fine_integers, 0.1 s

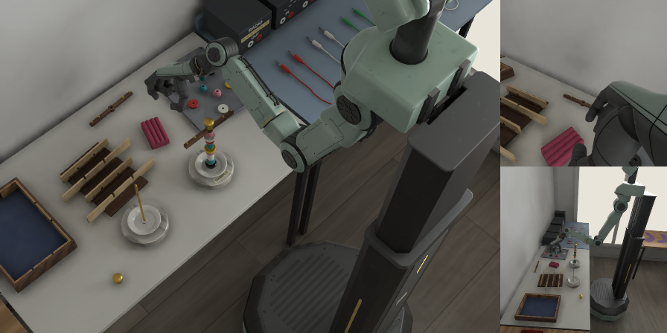R 657 100 124, -9 44 -89, 98 19 0, 26, tips 22 25 129, 22 88 130, 8 52 90, -13 48 80. Base. Camera -325 785 1726, 35 -38 -85, -71 -70 2
65663,9988,12426,-17562,-21178,-4133,2632,2221,2460,12886,2207,8759,13038,777,5245,9007,-1347,4827,8001,0,0,0

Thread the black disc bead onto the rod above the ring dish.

67814,5853,10547,-17395,-21720,-3722,2680,2234,2476,12899,2201,8772,13045,779,5244,9031,-1348,4816,8024,-2,0,6
